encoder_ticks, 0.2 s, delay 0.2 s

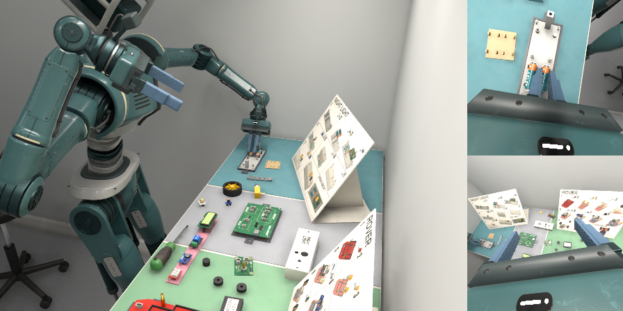R joints -22 75 89 133 -79 95 23, 307 -383 486, 83 13 -55, 17 -98 2, 110. L joints 74 62 -108 76 -49 64 -109, 427 324 27, -14 -57 -81, -97 23 0, 13. Torso joints 482. Base. Camera 487 -1135 732, -8 89 -45, 100 9 -1
1794,2900,3059,3562,1153,3134,2307,110,2895,2749,824,2915,1492,2771,813,13,482,0,0,2048

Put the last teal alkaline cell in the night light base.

1794,2899,3059,3562,1153,3133,2307,110,2901,2755,823,2925,1483,2770,823,28,482,0,0,2048
